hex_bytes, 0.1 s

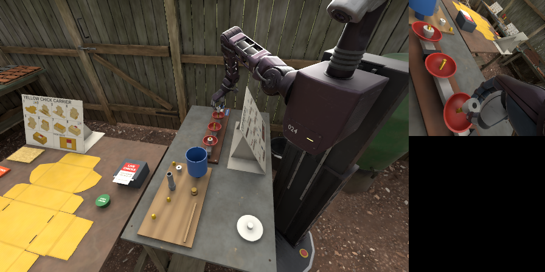R 71 618 991, 8 100 5, -97 9 -22, 19, tips 12 23 104, 20 56 105, 5 55 105, -9 36 47, -18 35 43. Base. Camera 758, -2 65 76, 100 3 0

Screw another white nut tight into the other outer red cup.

80080280E800800800F15800800800800800800800800800800800800800800800800800800
